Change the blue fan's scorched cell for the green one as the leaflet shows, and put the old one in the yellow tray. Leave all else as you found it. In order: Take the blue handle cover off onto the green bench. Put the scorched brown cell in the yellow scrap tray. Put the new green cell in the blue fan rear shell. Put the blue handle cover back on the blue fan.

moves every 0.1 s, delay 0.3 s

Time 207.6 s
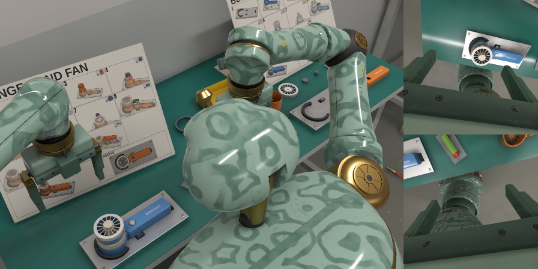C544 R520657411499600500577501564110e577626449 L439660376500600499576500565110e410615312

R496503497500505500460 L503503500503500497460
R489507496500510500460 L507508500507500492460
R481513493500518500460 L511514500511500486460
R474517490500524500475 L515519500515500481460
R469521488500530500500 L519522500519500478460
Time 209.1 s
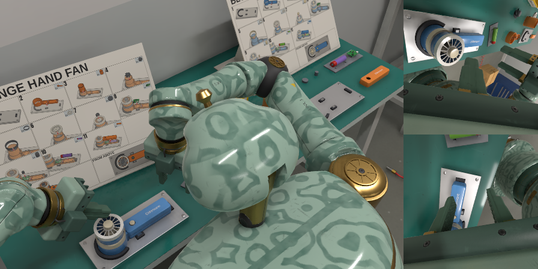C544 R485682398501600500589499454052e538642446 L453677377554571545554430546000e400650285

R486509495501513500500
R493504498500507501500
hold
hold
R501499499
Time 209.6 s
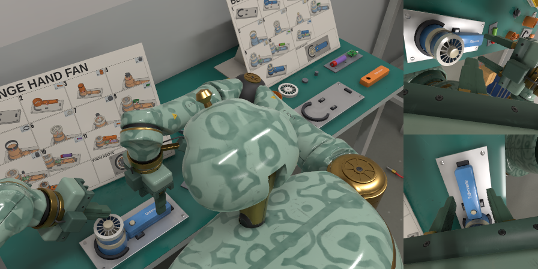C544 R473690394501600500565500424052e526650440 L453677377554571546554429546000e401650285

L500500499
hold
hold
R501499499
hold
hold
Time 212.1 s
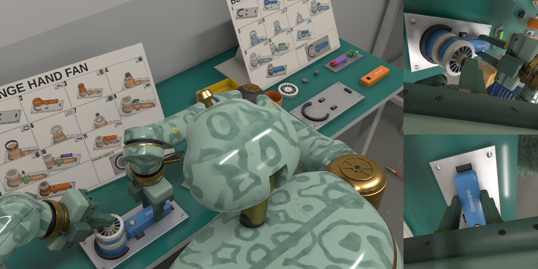C544 R473701395500600501565500424033e527658441 L454685378554570547553428545000e401654284

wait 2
R500497500
R500493500
R500488500
R502486501
R503484502
R504484503
R503489502
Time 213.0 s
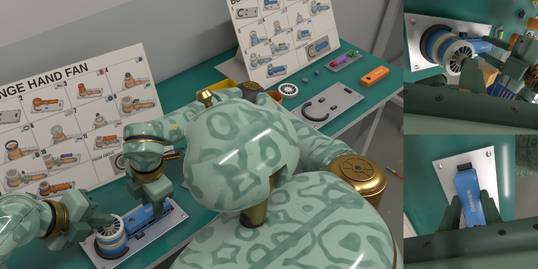C544 R473699395500600501565500424033e527656441 L454685378554570547553428545000e401654284

hold
hold
hold
hold
hold
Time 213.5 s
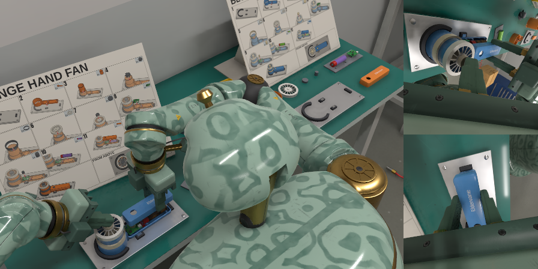C544 R474693396500600501565500424033e528652442 L454685378554570547553428545000e401654284

R499501500
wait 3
R497500509 L500497499
R494501519 L498488497
R491502532 L489479490
R488503540500500501500e512500507 L479476481
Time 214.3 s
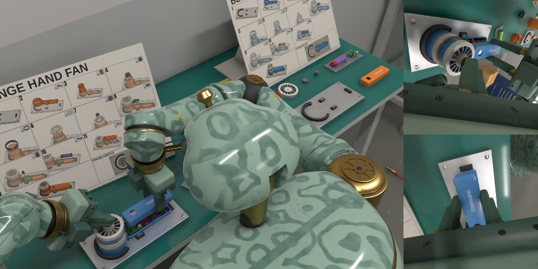C544 R474693396500600501565500424033e528652442 L454685378554570547553428545000e401654284

R487507542e511503506 L473477476
R489513537e508506504 L472480476
R493521524 L478485481
R497526510 L485490487
R499523502 L492495493
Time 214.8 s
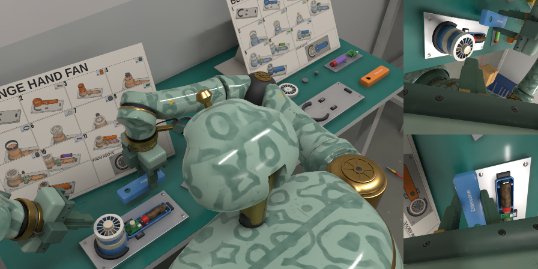C544 R468696415500600500565500424033e532652444 L445674370554571546554429546000e403651276

R500515500
R501507500
R501502500500500500514
hold
R500499499
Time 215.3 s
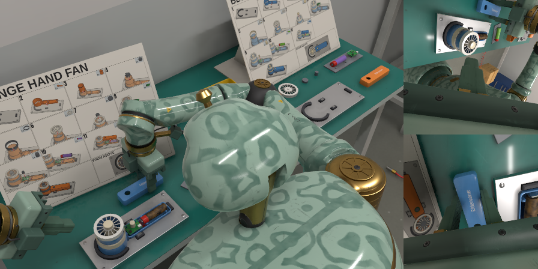C544 R467706419500600501565501424033e534657445 L439671365554571546554429546000e405650269

hold
R500498499
R500492499
R501484499500500500481
R502473495
R504467488
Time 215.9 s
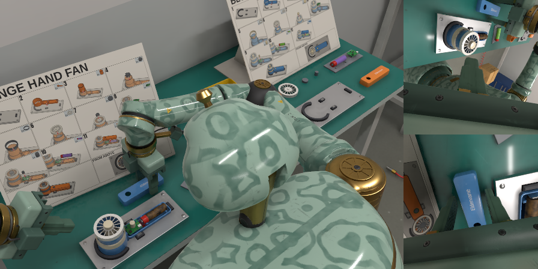C544 R467706419500600501565500424047e534658445 L439671365554571546554429546000e405650270

R507475473
R510487461
R511494457e488505493
R510497460
R507499470
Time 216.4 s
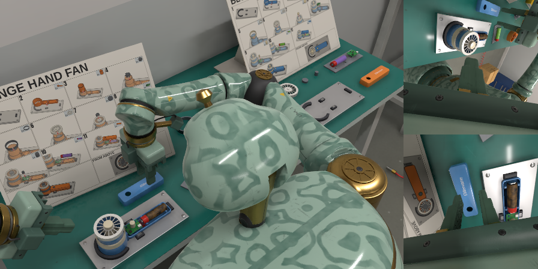C544 R468695416500600501565501424028e532650444 L439671365554571546554429546000e405650270

R505500480
R503500490
hold
R501499499
hold
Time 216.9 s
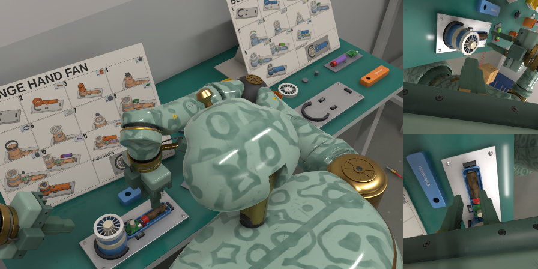C544 R472692396500600501565501424028e527652441 L439671365554571546554429546000e405649270

hold
hold
R500507500
R500515500
R501518499
R501517499
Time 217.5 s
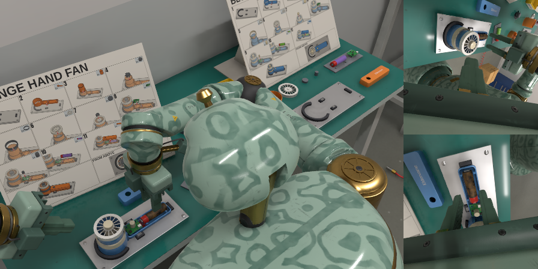C544 R473692395500600500565500424028e526652441 L439671365554571546554429546000e405649270

R500514500
R501511500
R501506500
hold
hold
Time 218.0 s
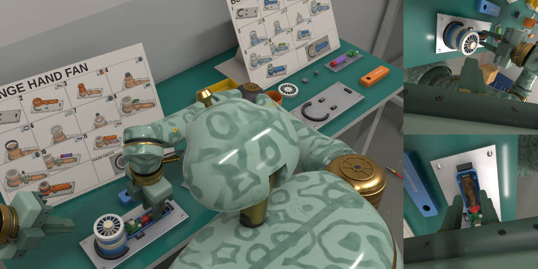C544 R473701395500600500565500424028e527657441 L439671365554571546554429546000e405649270

R500499500500500500472
hold
R500500500
hold
hold
hold
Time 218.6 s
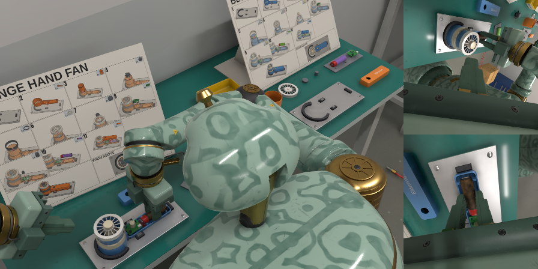C544 R473702395500600500565500424017e527658441 L439671365554571546554429546000e405649270

R500499500
R500495500
R500490500
R500483499
R501480499
R501479499e498489499
R501481500
R501488499
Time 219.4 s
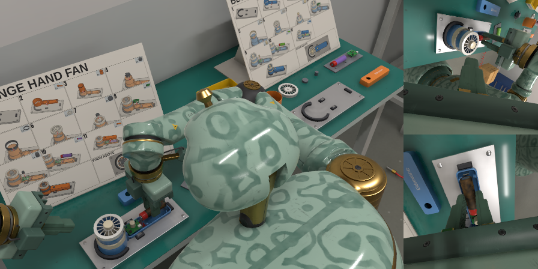C544 R473699395500600500565500424017e527656441 L439671365554571546554429546000e405649270

hold
hold
hold
R504497509500499500500
R508495519500497500500
R513492532500494500500
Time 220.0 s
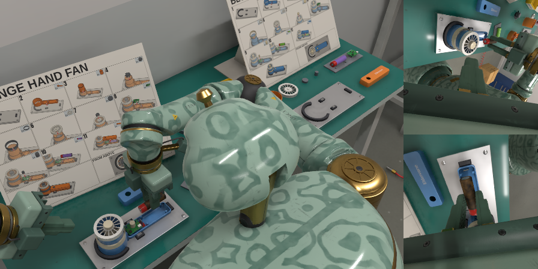C544 R473691395500600500565500424017e526651441 L439671365554571546554429546000e405649270

R517490542500493500500
R520489548500492500500
R521490550500492500500e540491515
R521492551500492500500e539493512
R521493552500491500500
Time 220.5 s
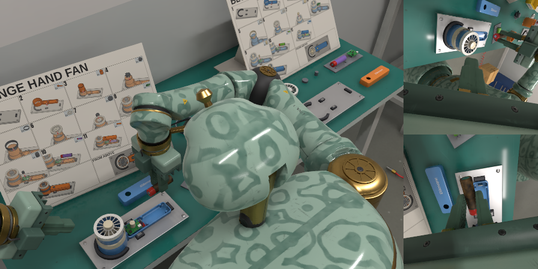C544 R477688407500600500570500429017e537648446 L439671365554571546554429546000e405649270

R521494552501491500500
R521496552501492500500
R521498552500492500500
R520499552500491500500
R521500551501491500500
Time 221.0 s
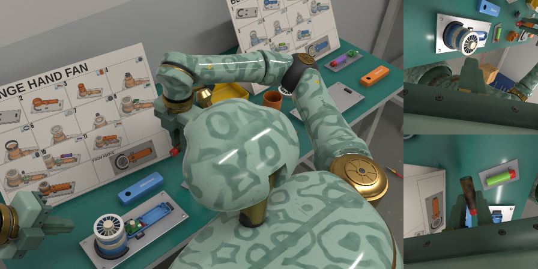C544 R487685432500600500580500440017e557643452 L439671365554571546554429546000e405649270

R521501552501492500500
R520503552501492500500
R520505552501491501500
R520507552501491501500
R520508551501492500500
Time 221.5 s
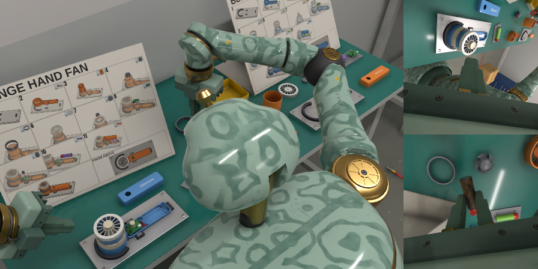C544 R498685460500600500588500453017e570640453 L439671365554571546554429546000e405649270

R518509549501492500500
R517510545501492500500
R513509535501494500500
R509506524501497500500
R503502511501498500500
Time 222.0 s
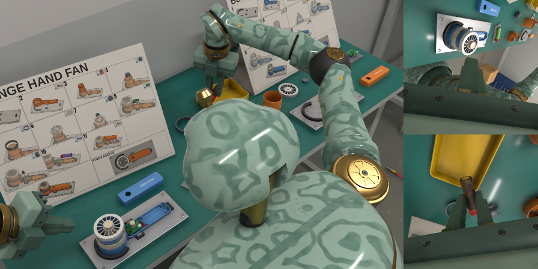C544 R509688487500600500594500467017e572640453 L439671365554571546554429546000e405649270

R501500503
hold
hold
hold
hold
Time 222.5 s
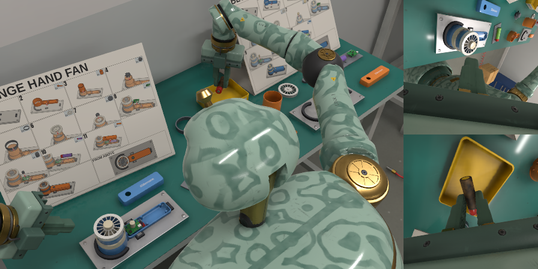C544 R514692501500600500597500475017e569641453 L439671365554571546554429546000e405649270

R500499499
hold
R500499499
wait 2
R502508500
R503517501
R504525502
R504526502
R503522501
R501514500
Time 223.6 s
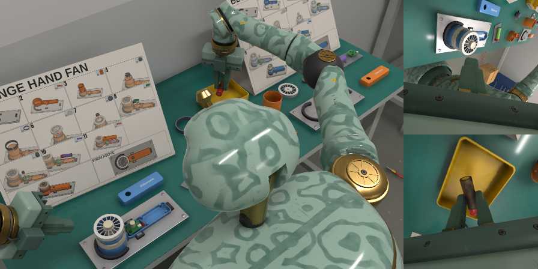C544 R515695501500600500597500475017e569643454 L439671365554571546554429546000e405649270

R500506500
R501502500500501500500
hold
hold
hold
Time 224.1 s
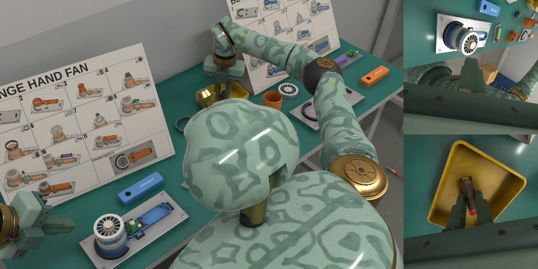C544 R516705502500600500597500475017e570648454 L439671365554571546554429546000e405649270

hold
hold
R501499500
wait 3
R500499499500500500513
hold
hold
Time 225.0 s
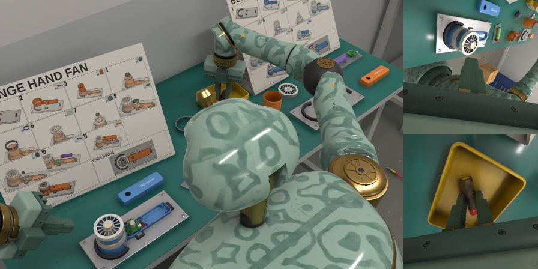C544 R516705502500600500597500474017e570648454 L439671365554571546554429546000e405649270

hold
R501495500
R501486500
R500472497500498500504
R499458492500496500500e504483497
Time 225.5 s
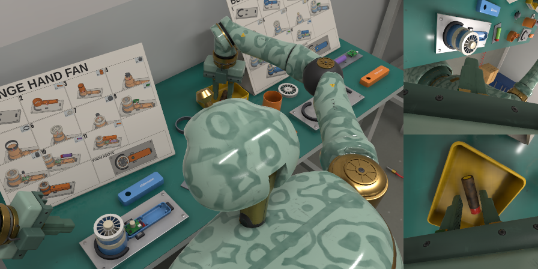C544 R516705502500600500597500474030e570648454 L439671365554571546554429546000e405649270

R496457478500491500500
R492469458500482500500
R490482442500474500500
R489490436500471500500
R488494435500471500500
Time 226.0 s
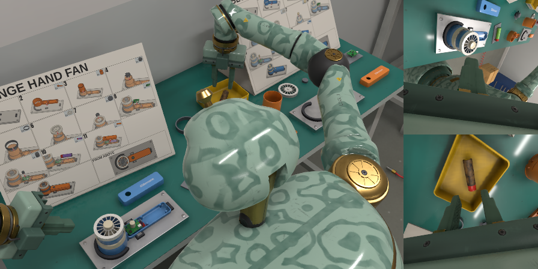C544 R515688496500600500599500484034e572641453 L439671365554571546554429546000e405649270

R487497435499471499500
R488500434499471499500
R488503434499471500500
R488506435499471500500
R487510436499471499500
